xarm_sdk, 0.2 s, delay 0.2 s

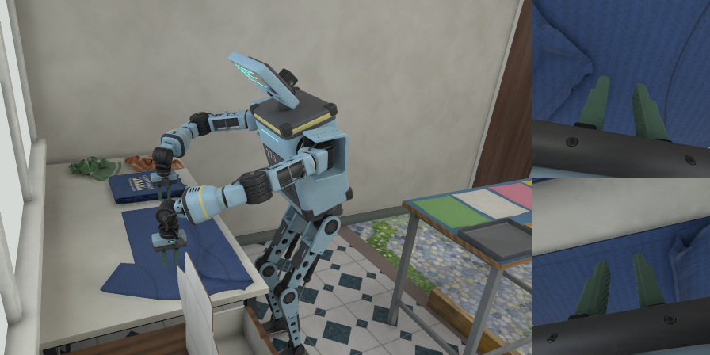R 544 -247 857, 0 1 -100, -100 1 0, 27. L 632 262 852, -1 1 -100, 100 0 -1, 27. Base. Camera 889 1541 1769, -40 -82 -40, -91 41 6
right.set_servo_cartesian([544.1, -247.3, 857.1, -179.9, 0.3, -90.6])
right.set_gripper_position(208)
left.set_servo_cartesian([632.1, 262.1, 851.8, -179.6, -0.4, 90.1])
left.set_gripper_position(207)
base.move(0.0, 0.0, 0.0)

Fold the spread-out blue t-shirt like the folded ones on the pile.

right.set_servo_cartesian([554.3, -247.2, 882.9, -179.8, 0.3, -90.6])
right.set_gripper_position(231)
left.set_servo_cartesian([636.1, 261.6, 877.0, -179.7, -0.3, 90.1])
left.set_gripper_position(230)
